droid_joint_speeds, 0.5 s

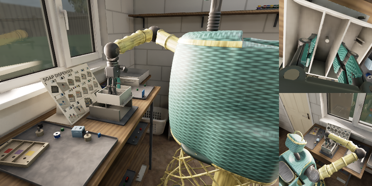R joints 108 28 80 123 -77 -80 -100, 544 41 1058, 0 0 -100, -21 98 0, 48. Torso joints 671. Base. Camera -56 735 1397, 48 -79 -37, -85 -52 -1

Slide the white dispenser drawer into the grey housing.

[-0.02, 0.00, -0.02, 0.01, -0.04, 0.02, 0.01, 0.66, 0.001, 0.000, 0.000, 0.000]
